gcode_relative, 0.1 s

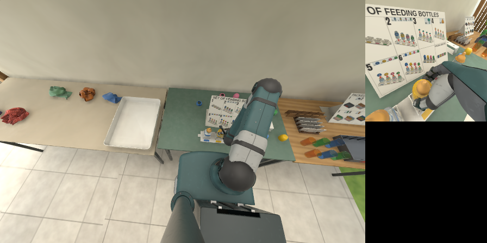R 415 -106 128, 35 37 -86, 47 -86 -18, 54, tips 15 13 125, 24 80 126, 7 82 126. Base. Camera 4 178 1037, 46 4 -88, 9 -100 0

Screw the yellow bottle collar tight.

G91 G1 X-0.4 Y0.1 Z-0.5 A0.0 B0.0 C0.0 S60.0
